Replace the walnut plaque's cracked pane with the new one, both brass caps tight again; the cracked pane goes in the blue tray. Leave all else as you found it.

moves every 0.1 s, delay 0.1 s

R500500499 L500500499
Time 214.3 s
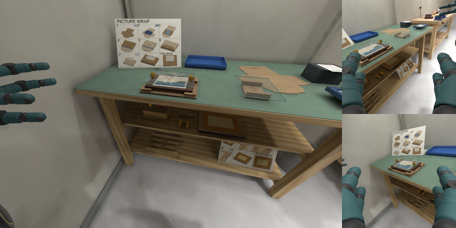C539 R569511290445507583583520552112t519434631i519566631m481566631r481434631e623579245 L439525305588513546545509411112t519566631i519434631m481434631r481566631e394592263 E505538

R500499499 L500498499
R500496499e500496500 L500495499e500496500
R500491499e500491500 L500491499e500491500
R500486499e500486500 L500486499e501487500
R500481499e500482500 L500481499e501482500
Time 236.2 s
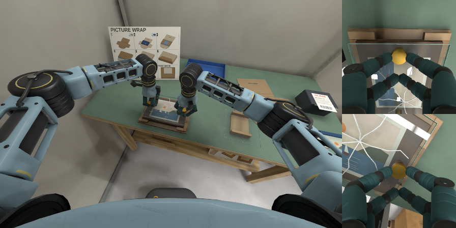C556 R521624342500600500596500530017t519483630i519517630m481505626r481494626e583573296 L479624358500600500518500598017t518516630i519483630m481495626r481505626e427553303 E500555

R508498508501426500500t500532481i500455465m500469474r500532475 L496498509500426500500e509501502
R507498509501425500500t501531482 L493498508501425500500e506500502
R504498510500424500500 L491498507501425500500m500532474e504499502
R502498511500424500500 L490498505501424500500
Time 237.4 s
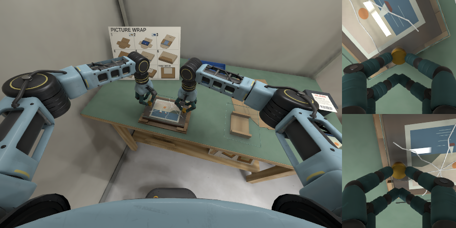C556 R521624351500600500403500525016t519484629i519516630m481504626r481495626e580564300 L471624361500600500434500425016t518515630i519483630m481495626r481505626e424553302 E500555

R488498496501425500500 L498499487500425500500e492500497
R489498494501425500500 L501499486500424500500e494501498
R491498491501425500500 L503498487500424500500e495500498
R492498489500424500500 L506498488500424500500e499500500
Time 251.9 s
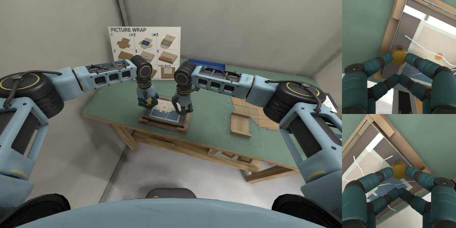C556 R516623344500600500559500419016t518484629i519516630m481505626r481495626e580559302 L476623354500600500599500515016t518516630i519484631m481496626r481505626e421552301 E500555

R500494498500498500500 L500494499
R500495499
L500497498
hold
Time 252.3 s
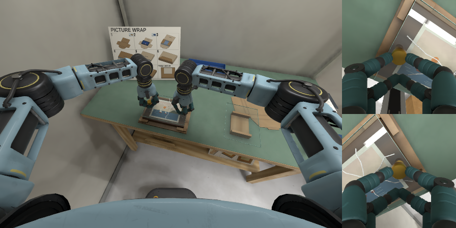C556 R517622343500600500566500424016t518484629i519516630m481505626r481495626e581558302 L476622354500600500597500523016t518516630i519484631m481496626r481505626e421552301 E500555

hold
L500499499
hold
R503495499500505500500 L497495500500503500500
R507489499500514500500 L493489501500508500500
R513487500500528500500 L485487504500519500500t501471483i499543465
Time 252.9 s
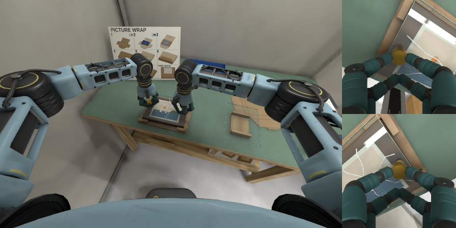C556 R517621343500600500565500424016t518484629i519516630m481505626r481495626e581558301 L476621354500600500598500522016t518516630i519484631m481496626r481505626e421552301 E500555

R520490500500543500500 L475490508500531500500
R525496501500553500500 L467495511500541500500
R527499501500558500500e518502493 L462499513500546500500
R527500501500560500500e518499493 L460500513501549500500
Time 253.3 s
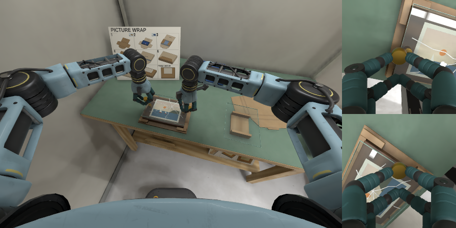C556 R522618344500600500528500404016t518484629i519516630m481505626r481495626e586558300 L469618356500600500600500492016t519516630i519484631m481496626r481505626e418551300 E500555

R527500501500560500500i500457466 L459501513501550500500
R527500500500560500500 L460500513501550500500e490499495
R528501501499560500500 L460500513500550500500e494499497
R528502501499561500500 L460502513500550500500
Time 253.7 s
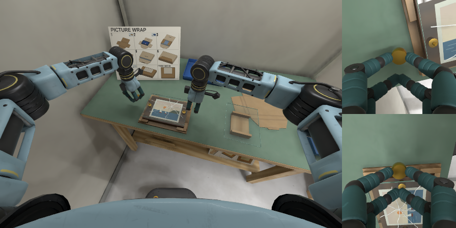C556 R531618344500600501460501409016t518484629i519516630m481505626r481495626e592558297 L455618361500600500580500439016t519516630i519484631m481496626r481505626e413551298 E500555

R528504501499561500500 L460505513500550501500
R527509501500559500500 L464514511501545501500
R526515501500557500500 L471525509501536500500
R522526500500547500500 L480533506500525500500
